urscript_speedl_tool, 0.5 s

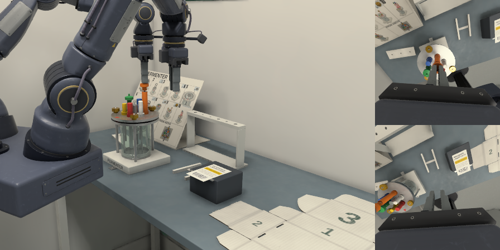R -38 218 1195, 0 100 0, 37 0 -93, 14. L -149 223 1369, 0 100 0, 24 0 -97, 4. Base. Camera 1290, 0 27 96, 100 0 0

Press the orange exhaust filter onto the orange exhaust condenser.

speedl(in_tool([0.000, 0.000, 0.000, 0.00, 0.00, 0.00]), a=5) # right
rq_move(222) # right
speedl(in_tool([0.000, -0.001, 0.022, 0.00, 0.00, 0.00]), a=5) # left
rq_move(255) # left
set_base([0.000, 0.000, 0.000])
